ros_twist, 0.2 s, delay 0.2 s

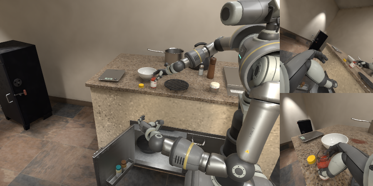R 568 -398 989, 60 37 -71, 53 -85 1, 38, tips 12 14 105, 20 64 106, 5 65 105, -9 36 47, -19 35 43. L 486 75 979, -12 -97 -21, -99 12 0, 63, tips 13 -1 105, 20 -77 105, 6 -77 106, -9 -34 56, -18 -33 50. Camera 305 885 1589, 24 -84 -48, -96 -27 -1

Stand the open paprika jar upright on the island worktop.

right_twist: {linear: {x: 0.000, y: 0.000, z: 0.000}, angular: {x: 0.00, y: 0.00, z: 0.00}}
right_gripper: {position: 0.043}
right_thumb: {thumb_x: 0.000, thumb_y: -0.016, thumb_z: 0.001}
right_index: {index_x: 0.001, index_y: 0.017, index_z: 0.001}
right_middle: {middle_x: 0.001, middle_y: 0.018, middle_z: 0.001}
right_ring: {ring_x: 0.000, ring_y: 0.000, ring_z: 0.000}
right_little: {little_x: 0.000, little_y: 0.000, little_z: 0.000}
left_twist: {linear: {x: 0.000, y: 0.000, z: 0.000}, angular: {x: 0.00, y: 0.00, z: 0.00}}
left_gripper: {position: 0.063}
left_thumb: {thumb_x: 0.000, thumb_y: 0.000, thumb_z: 0.000}
left_index: {index_x: 0.000, index_y: 0.000, index_z: 0.000}
left_middle: {middle_x: 0.000, middle_y: 0.000, middle_z: 0.000}
left_ring: {ring_x: 0.000, ring_y: 0.000, ring_z: 0.000}
left_little: {little_x: 0.000, little_y: 0.000, little_z: 0.000}
